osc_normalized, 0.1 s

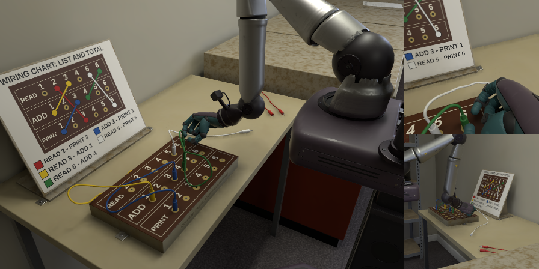R 496 23 60, 37 59 -72, 86 -52 2, 6, tips 18 31 106, 18 62 108, 7 43 67, -10 41 59, -21 40 53. Base. Camera 4 734 612, 44 -73 -52, -85 -52 0

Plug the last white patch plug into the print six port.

[-0.031, -0.056, 0.061, -0.053, 0.034, -0.017, 0.87, 0.000, 0.000, 0.000, 0.000, 0.000, 0.000, 0.000, 0.000, 0.008, 0.000, -0.008, 0.002, 0.000, 0.000, 0.000, 0.000, 0.000, 0.000]
